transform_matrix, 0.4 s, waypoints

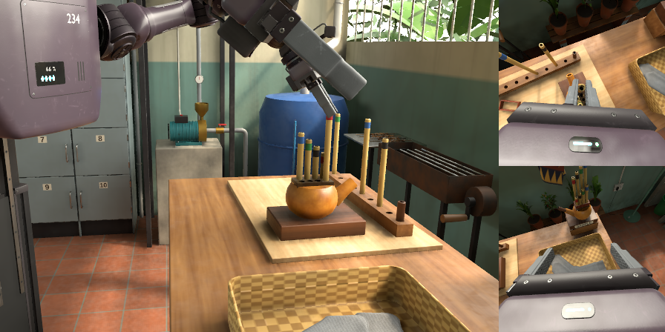R 670 -244 401, 74 20 -65, 26 -96 1, 110. L 565 331 290, 57 1 -82, 3 -100 0, 13. Base. Camera 740 -691 431, -32 91 -26, 94 34 1
right matrix: 0.621 0.263 0.738 0.670 0.176 -0.965 0.196 -0.244 0.764 0.008 -0.646 0.401; gripper: 0.110
left matrix: 0.821 0.027 0.570 0.565 0.023 -1.000 0.014 0.331 0.570 0.001 -0.822 0.290; gripper: 0.013
base: 0.000 0.000 0.000

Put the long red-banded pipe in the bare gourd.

right matrix: 0.621 0.263 0.738 0.670 0.175 -0.965 0.197 -0.244 0.764 0.007 -0.646 0.401
left matrix: 0.820 0.026 0.572 0.565 0.022 -1.000 0.014 0.330 0.572 0.001 -0.820 0.266; gripper: 0.000
